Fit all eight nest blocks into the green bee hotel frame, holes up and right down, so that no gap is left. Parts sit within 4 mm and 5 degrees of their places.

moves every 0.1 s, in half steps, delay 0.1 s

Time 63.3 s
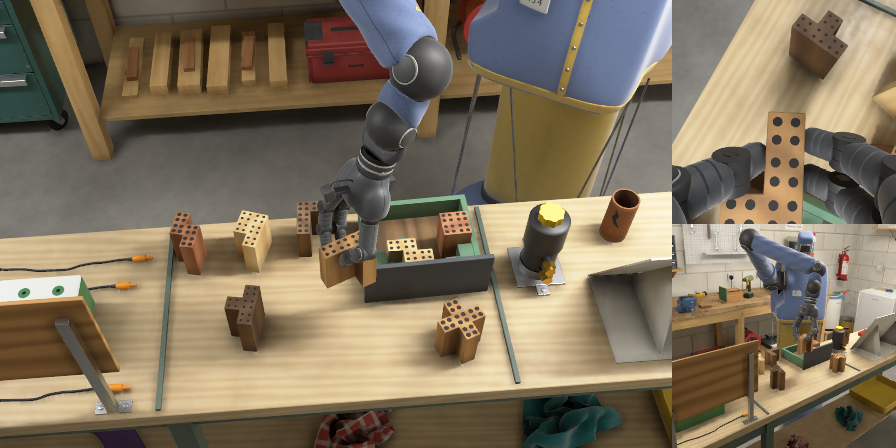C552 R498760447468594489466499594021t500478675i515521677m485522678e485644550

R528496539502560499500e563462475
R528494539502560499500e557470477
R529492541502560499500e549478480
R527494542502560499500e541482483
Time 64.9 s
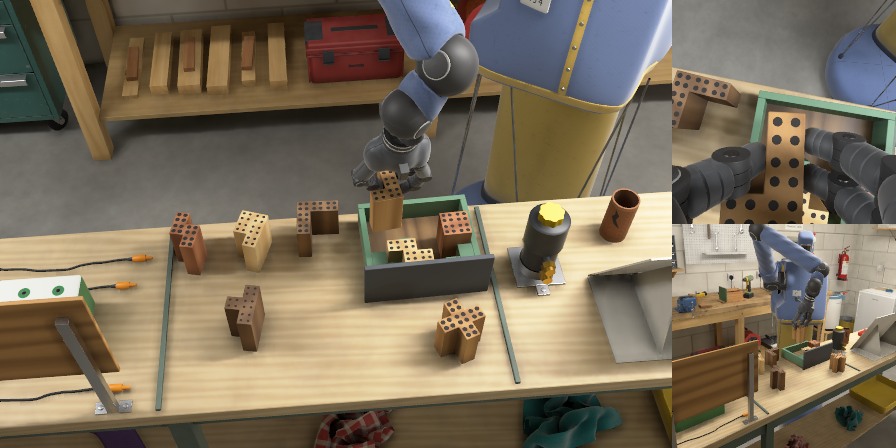C552 R519763483497594534599499512021t500478675i515521677m485522678e489638551

R506526501500502500500
hold
R504496502
hold
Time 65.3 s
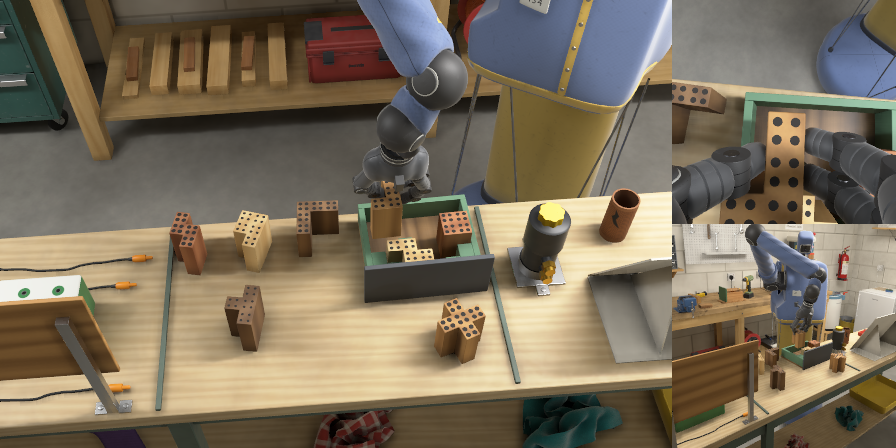C552 R519768483498594534600499509021t500478675i515521677m485522678e488640550

hold
hold
R503500501
R504504502500502500500
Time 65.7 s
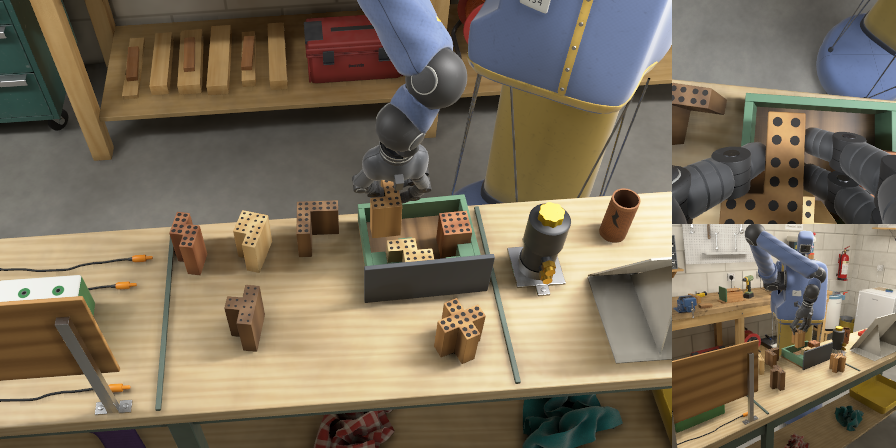C552 R519768483498594534600498509021t500478675i515521677m485522678e488640550

R502506503
R502506503498502501500
R501506502
R503508501
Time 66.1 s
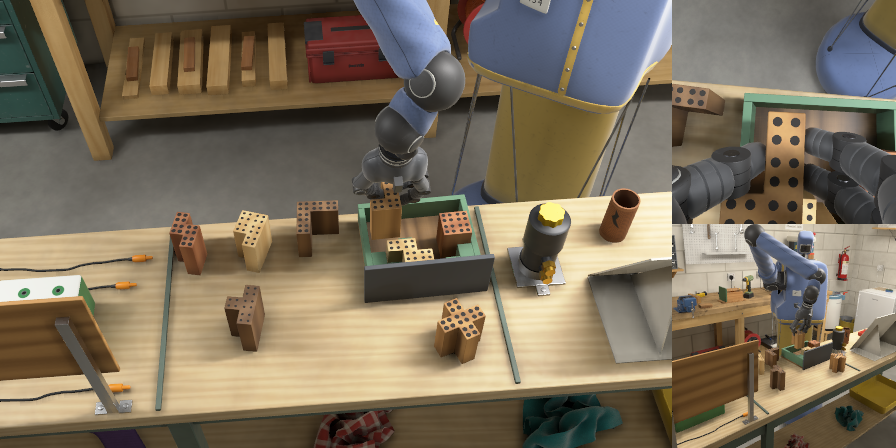C552 R519770484499594534600499508021t500478675i515521677m485522678e486642550

R503508501
R503508501
R503508501
R504508502
